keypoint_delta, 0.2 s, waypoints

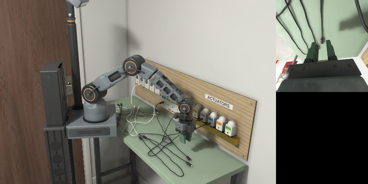R 246 739 1270, 2 100 -3, 85 0 53, 27. Base. Camera 837, 0 35 94, 100 0 0

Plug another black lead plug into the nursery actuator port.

R508524486497499505501499497 B500500500
